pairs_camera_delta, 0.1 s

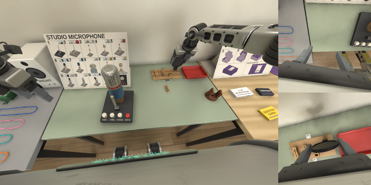R 262 -206 622, -2 34 94, 99 -9 6, 83. L -368 15 337, 0 57 82, 99 13 -9, 76. Base. Head -6 55. Camera 476, 0 -57 -82

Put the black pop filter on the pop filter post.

R: position x=+0 y=-5 z=-7 grip=-10 | L: position x=+0 y=+0 z=+0
